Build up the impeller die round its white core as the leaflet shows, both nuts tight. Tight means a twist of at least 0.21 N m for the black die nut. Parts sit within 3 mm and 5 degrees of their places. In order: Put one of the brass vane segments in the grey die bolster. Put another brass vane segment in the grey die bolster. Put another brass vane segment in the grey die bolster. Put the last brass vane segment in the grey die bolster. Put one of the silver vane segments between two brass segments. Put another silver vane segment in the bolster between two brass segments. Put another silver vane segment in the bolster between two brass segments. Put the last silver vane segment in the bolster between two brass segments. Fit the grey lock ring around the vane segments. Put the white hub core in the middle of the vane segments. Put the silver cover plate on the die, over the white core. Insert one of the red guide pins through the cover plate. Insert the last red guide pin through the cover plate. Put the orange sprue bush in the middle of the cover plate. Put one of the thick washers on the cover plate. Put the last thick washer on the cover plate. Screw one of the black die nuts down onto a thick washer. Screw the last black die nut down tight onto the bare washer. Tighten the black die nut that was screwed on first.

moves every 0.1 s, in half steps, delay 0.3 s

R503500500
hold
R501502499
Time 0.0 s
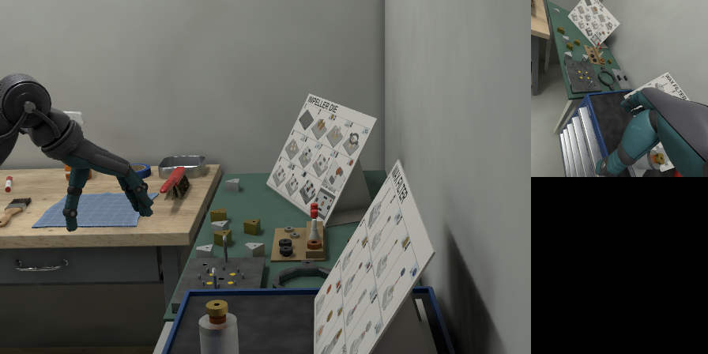C517 R436604536499600500583501556093t515490622i521603619m504605623r487605619l472601598e399571509

hold
Re500500500
Re499498501
Re499498499
Re500500500
Re500500500
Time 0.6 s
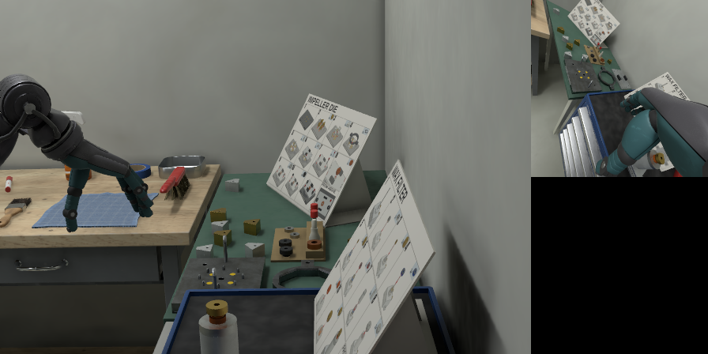C517 R436605535499600500583501556093t515490622i521603619m504605623r487605619l472601598e399571509

Re499498501
Re500498500
Re499498501
Re500500500
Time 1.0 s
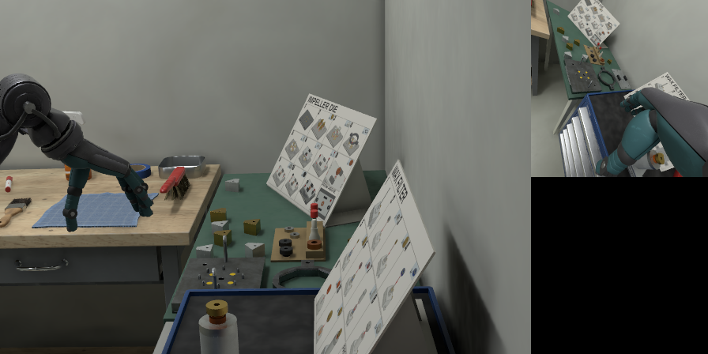C517 R436605535499600500583501556093t515490622i521603619m504605623r487605619l472601598e398570509

R501502501e499498499
Re497496500
Re499498501
Re500498500
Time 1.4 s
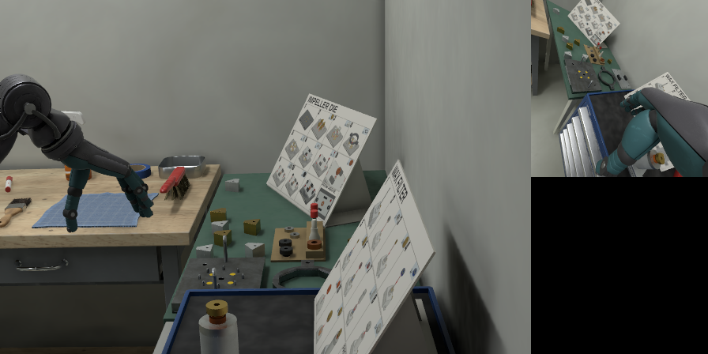C517 R436605535499600500583501556093t515490622i521603619m504605623r487605619l472601598e398570509

Re499496499
Re499496499
Re499498499
Re500498500
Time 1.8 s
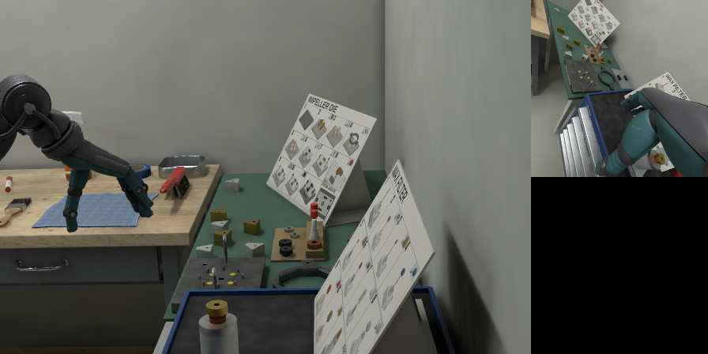C517 R436605536499600500583501556093t515490622i521603619m504605623r487605619l472601598e398569509

Re499496499
Re499496501
Re499496499
Re499496499
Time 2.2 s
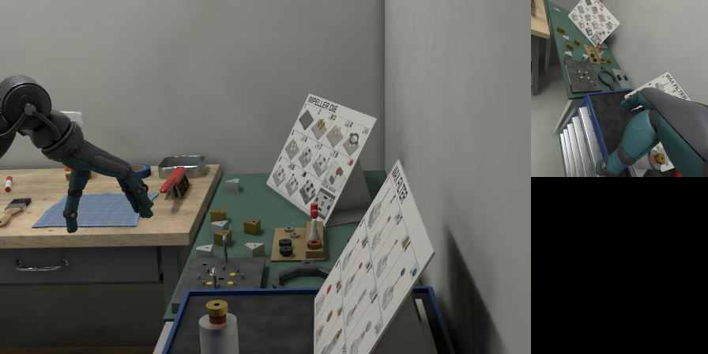C517 R436605536499600500583501556093t515490622i521603619m504605623r487605619l472601598e397569508

Re499496499
R503502500e499496499
Re499496501
Re499496499
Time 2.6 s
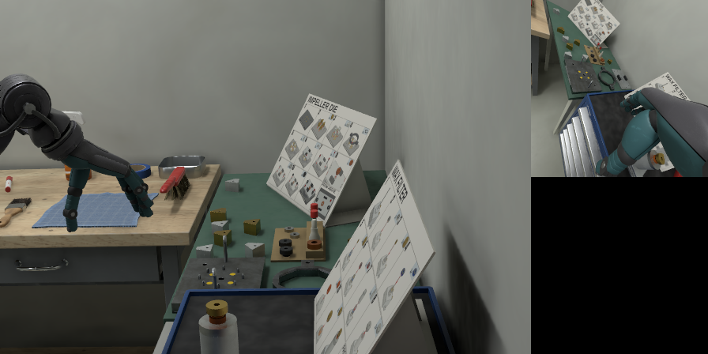C517 R436605536499600500583501556093t515490622i521603619m504605623r487605619l472601598e397568508

R501500499e499496499
Re499496499
Re497494500
Re497494500
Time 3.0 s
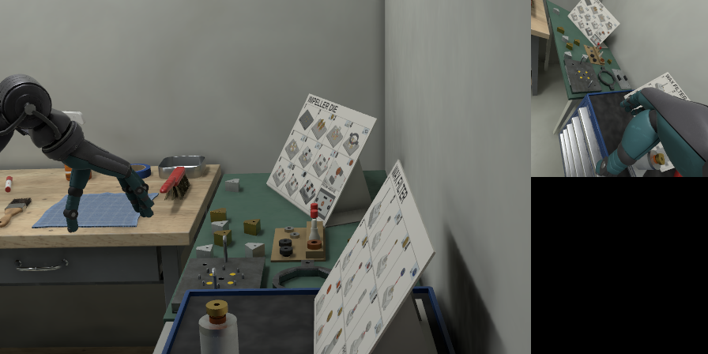C517 R436605536499600500583501556093t515490622i521603619m504605623r487605619l472601598e396567508

Re497494500
Re497494500
Re497494500
Re497494500
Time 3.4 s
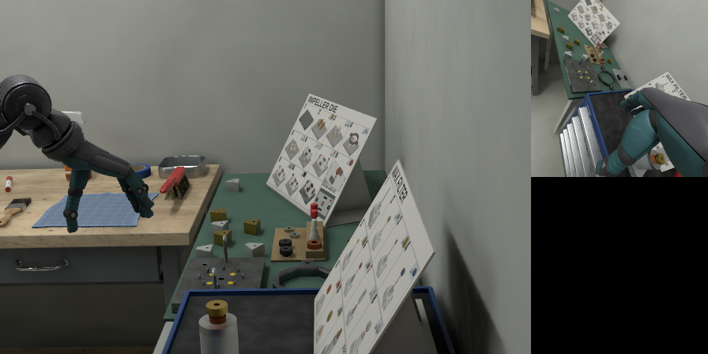C517 R436605535499600500583501556093t515490622i521603619m504605623r487605619l472601598e396566508

Re499494499
Re499494499
Re497494500
Re499494499
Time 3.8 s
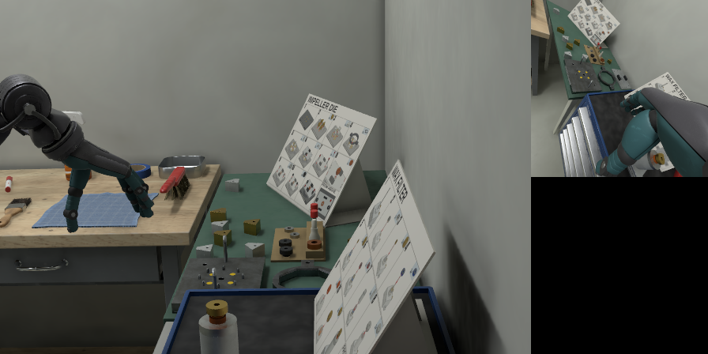C517 R436605535499600500583501556093t515490622i521603619m504605623r487605619l472601598e395565507

R503498500e500494500
Re499492499
Re497494500
Re497494500
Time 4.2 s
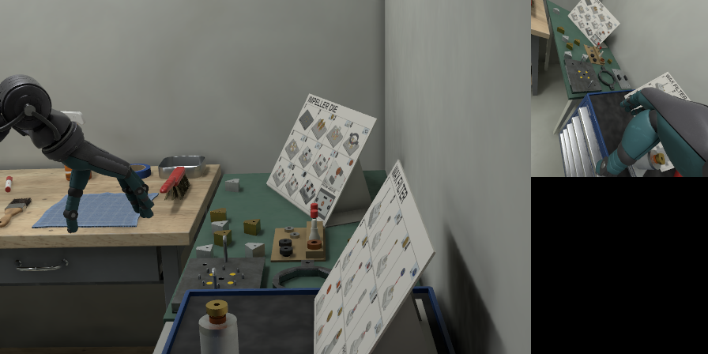C517 R436605535499600500583501556093t515490622i521603619m504605623r487605619l472601598e395564507

Re497494500
Re497494500
Re499496499
hold
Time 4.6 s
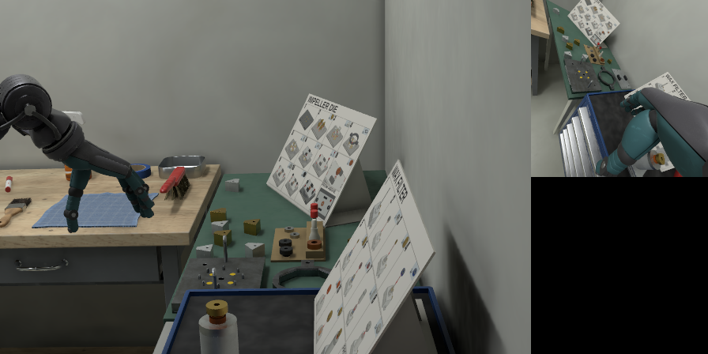C517 R436605535499600500583501556093t515490622i521603619m504605623r487605619l472601598e395563507

Re499496499
hold
Re497494500
hold
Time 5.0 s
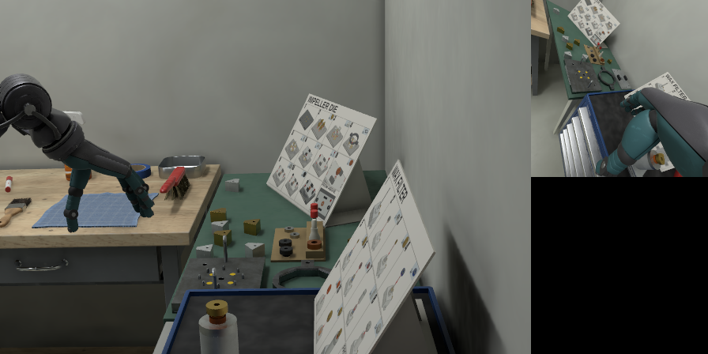C517 R436605535499600500583501556093t515490622i521603619m504605623r487605619l472601598e394562507

R501498501
Re500498500
hold
R501500499
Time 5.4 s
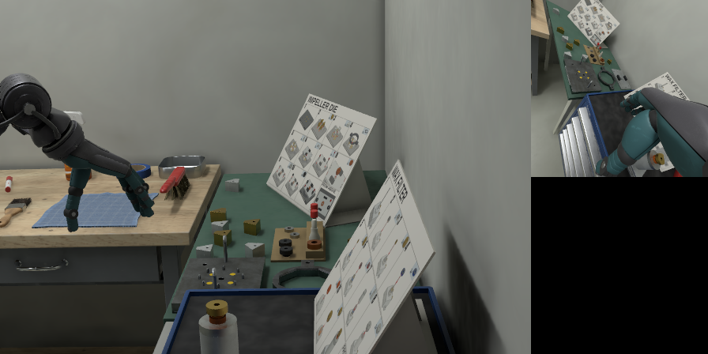C517 R436605535499600500583501556093t515490622i521603619m504605623r487605619l472601598e394562507

hold
hold
hold
Rm500499500
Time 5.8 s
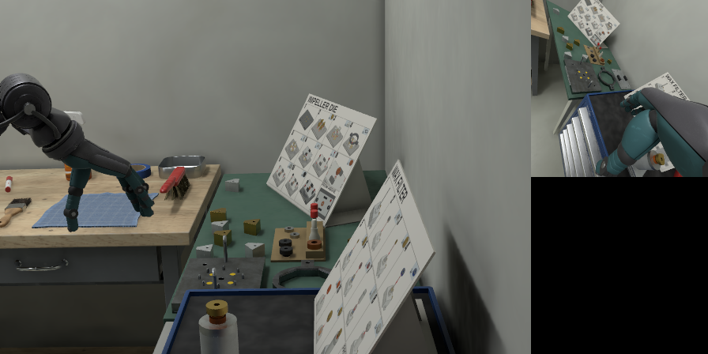C517 R436605535499600500583501556093t515490622i521603619m504605623r487605619l472601598e394562507

Ri498500500m500488501r500493502l500499501
Ri496500500m500458493r500469502l501484506
Ri495500500m501446481r502440484l505455503
Rm502451469r503439461l508440484
Rr501461458l508454470
Rr501488478l505477474
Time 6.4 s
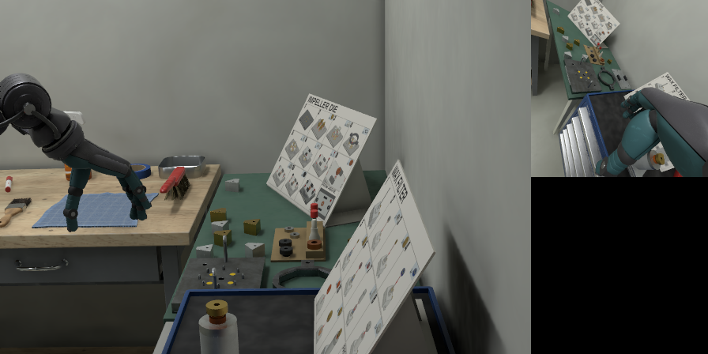C517 R436605535499600500583501556079t515490622i517603619m504565617r489570620l473581605e394562507

Rm501496493r501498493l503493484
Rm501498494r501499497l502498496
Rl502499497 B501501500
Rl502499497 B504504500
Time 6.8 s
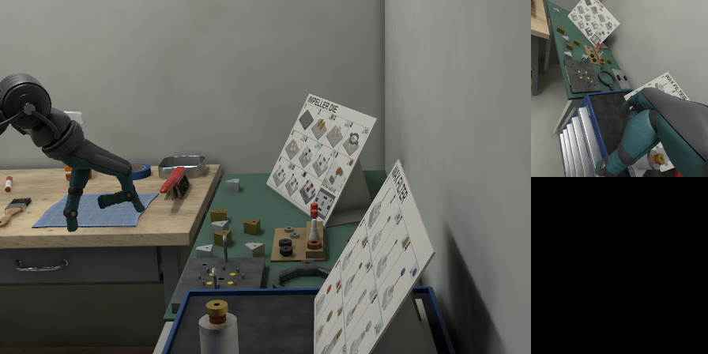C517 R436605535499600500583501556066t515490622i516603619m506538592r491532582l480534576e394562507

Rl501500498 B508508500
Rl501500498 B513512500
Rr500500499 B518516500
B522520499
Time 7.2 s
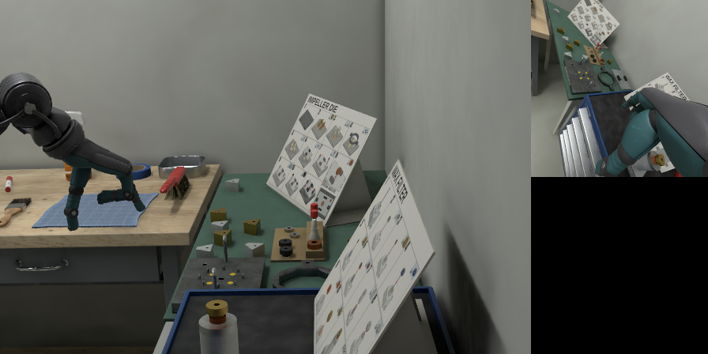C517 R436604537499600500583500556065t515490622i516603619m507537587r491531579l481532572e395562509

B526525499
B530528500
B533531500
B537535499
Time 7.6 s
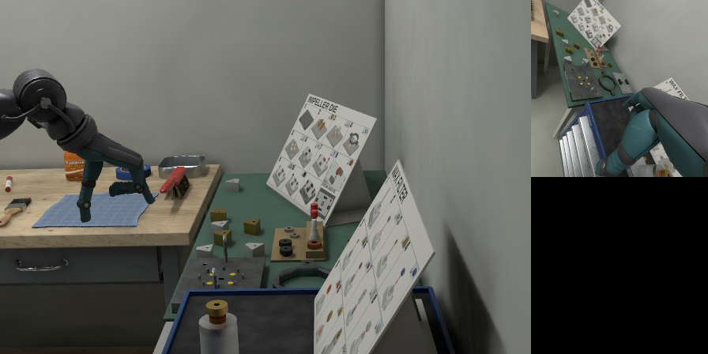C517 R439604550499600500583501556065t515490622i516603619m507537587r491531578l482532571e398562522

B541538499
B543540499
B545543499
B548545499
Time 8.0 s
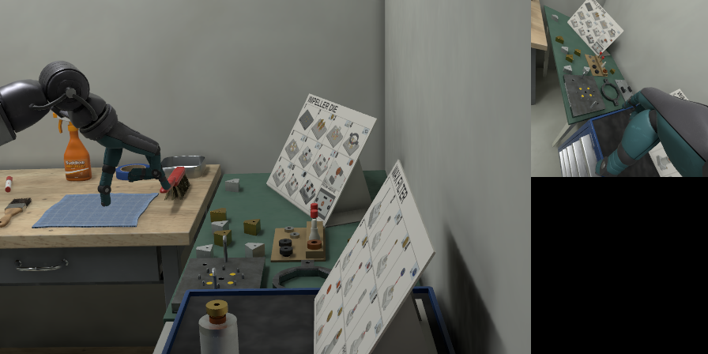C517 R444604571499600500583500556065t515490622i516603619m507537587r491531578l482532571e403562543

B550546499
B552548499
B552549499
B553550499
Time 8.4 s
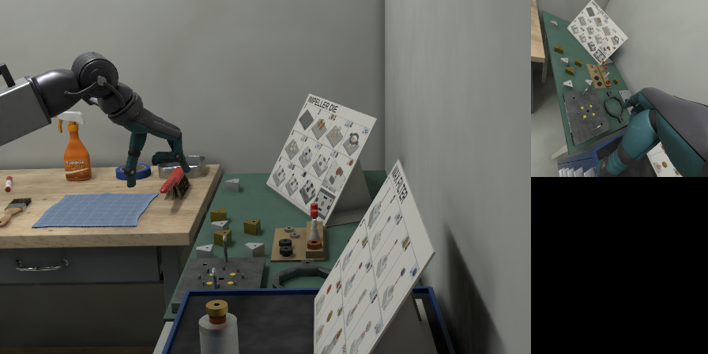C517 R450604595499600500583501556065t515490622i516603619m507537587r491531578l482532571e407562563

B553549499
B553549499
B552550499
B551549499
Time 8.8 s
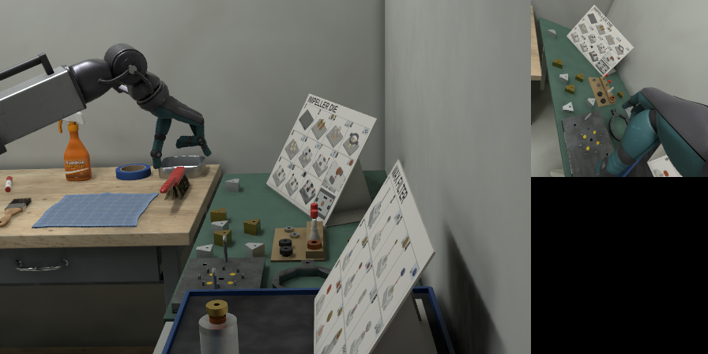C517 R457605625499600500583501556065t515490622i516603619m507537587r491531578l482532571e415562593

B550547499
B549545499
B547543499
B545542499
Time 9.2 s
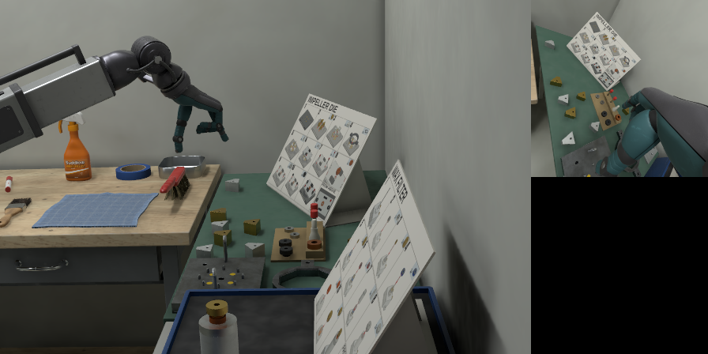C517 R465604655499600500583501555065t515490622i516603619m507537587r491531578l482532571e422562623

B542539499
B538536500
B535533500
B532530499
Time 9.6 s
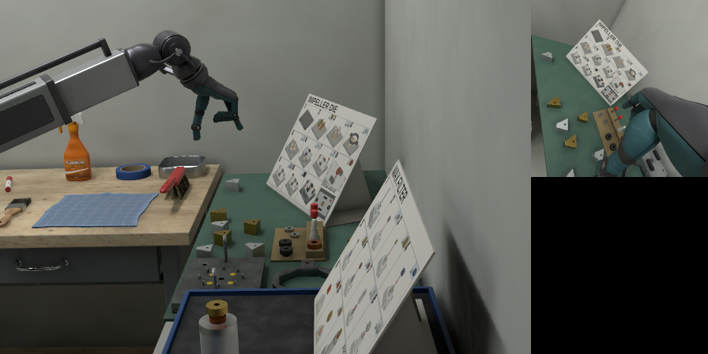C517 R472605685499600500583501555065t515490622i516603619m507537587r491531578l482532571e430561656

B527526499
B524522500
B520518500
B515514499
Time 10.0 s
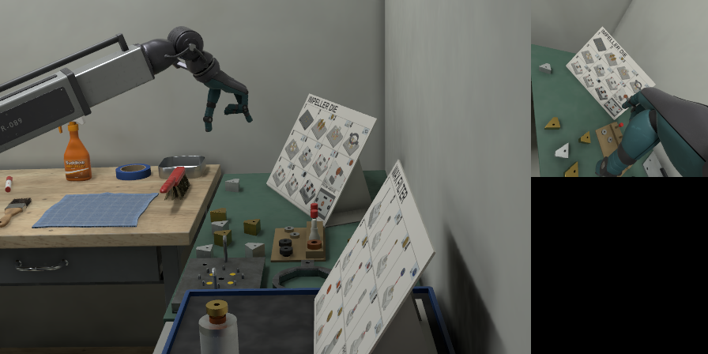C517 R477605703499600500584501555065t515490622i516603619m507537587r491531578l482532571e435561675

B510510499
B506506500
hold
hold
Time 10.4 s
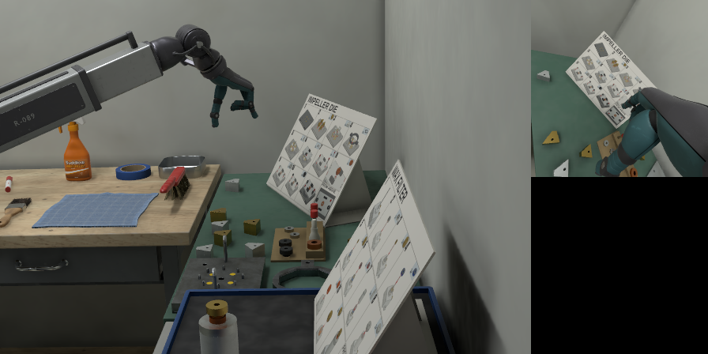C517 R479605712499600500584501555065t515490622i516603619m507537587r491531578l482532571e437561684

hold
hold
hold
R497518506499494499500t500503500i500498501
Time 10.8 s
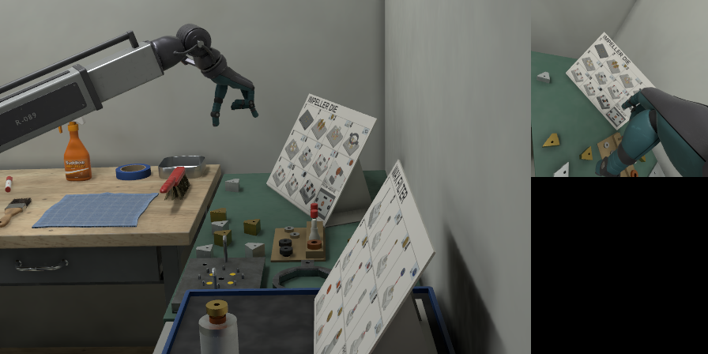C517 R479604712499600500584501555065t515490622i516603619m507537587r491531578l482532571e437562685

R491538511497488497500t500507500i499495502
R486560520494484497500t500509500i499492502
R480574525493478496500t500510500i500490502
R477584528493474493500t500510500i500490502
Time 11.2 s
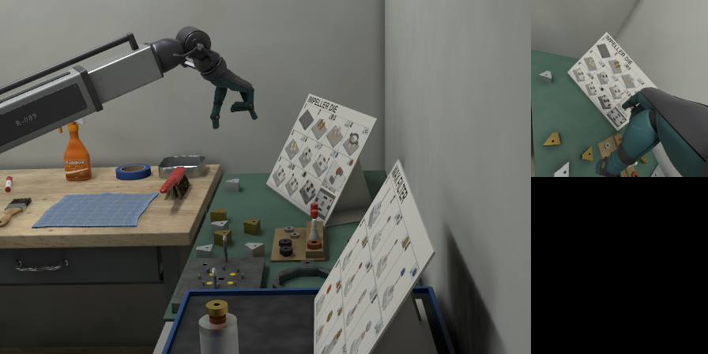C517 R478609714500600499581500559060t515493622i516601619m507537587r491531578l482532571e436565685

R477586528493474493500t500511500i500494501
R477588528494474494500t500510500i500495501
R477588528496474493500t500508500i500494501
R478588527494476491500t500506500i500492501
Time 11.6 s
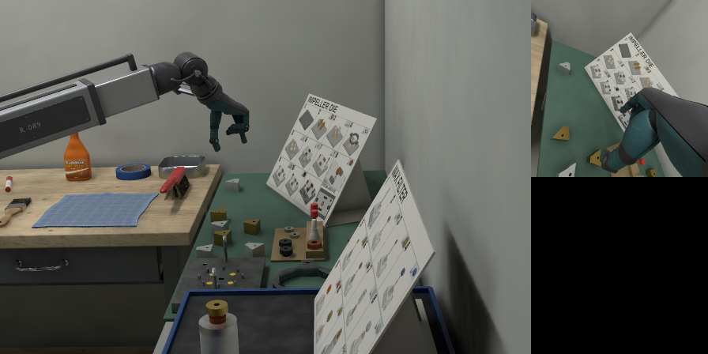C517 R474626719506600494569501572042t515506622i515589622m507537587r491531578l482532571e433580689

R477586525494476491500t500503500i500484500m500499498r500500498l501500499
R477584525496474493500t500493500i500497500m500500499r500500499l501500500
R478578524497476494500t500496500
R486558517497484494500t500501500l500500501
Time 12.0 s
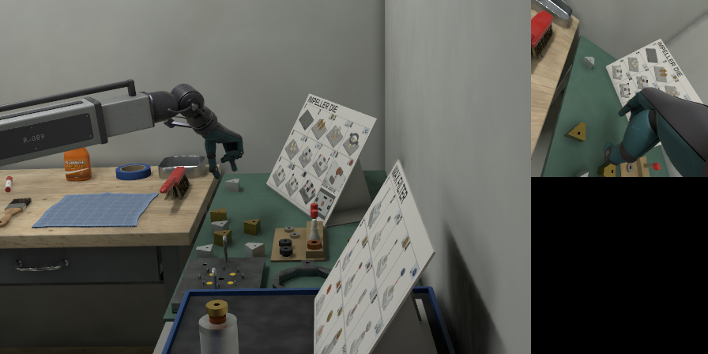C517 R469645725513599491554500584028t515515622i515579623m507536587r491531578l482532570e429596692

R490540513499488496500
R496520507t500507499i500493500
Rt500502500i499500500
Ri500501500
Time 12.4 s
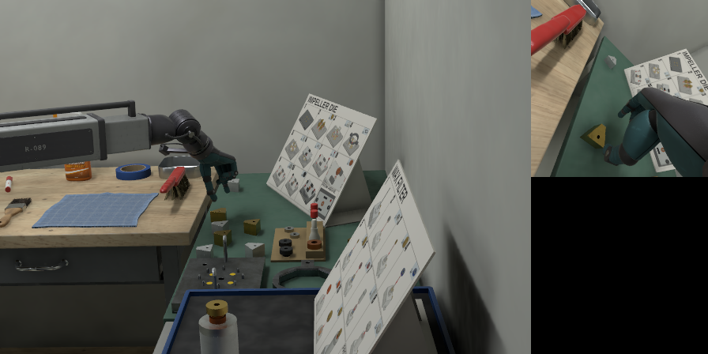C517 R465658729518598491543500590031t515512622i515580623m507537586r492531578l482532570e427606694

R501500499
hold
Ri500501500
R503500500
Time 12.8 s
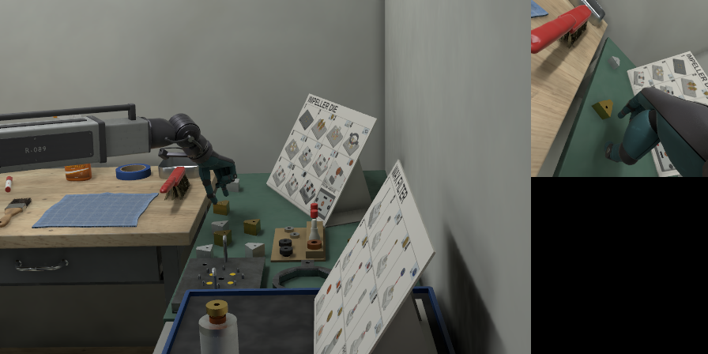C517 R465659730519598491541500591027t515515622i515579623m507537586r492531578l481532570e426608695

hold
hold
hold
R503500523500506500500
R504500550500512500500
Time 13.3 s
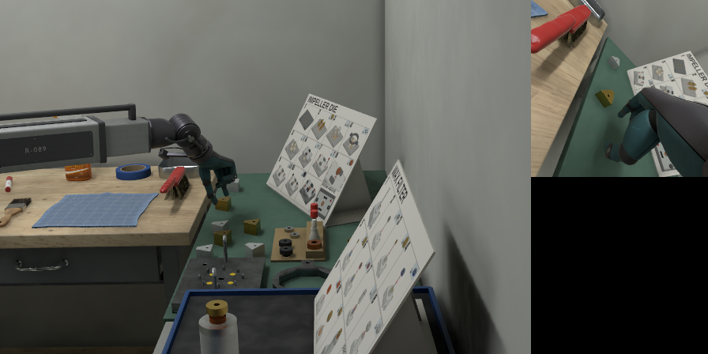C517 R465659730519598491541500591028t515515622i515580623m507537586r492531578l481532570e426608695

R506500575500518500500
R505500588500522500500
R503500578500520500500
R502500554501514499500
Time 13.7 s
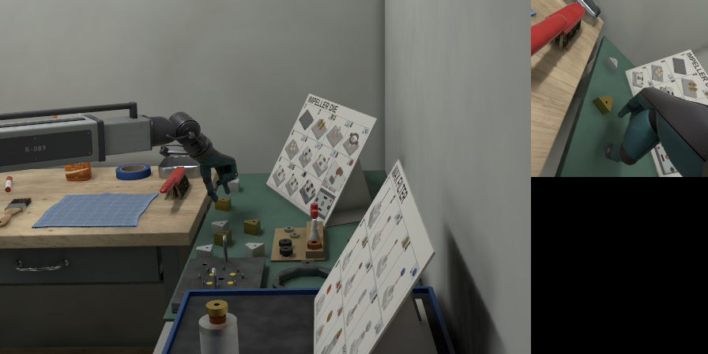C517 R465660739518598490549500587028t515515622i515580623m507537586r492531578l481532570e426608704

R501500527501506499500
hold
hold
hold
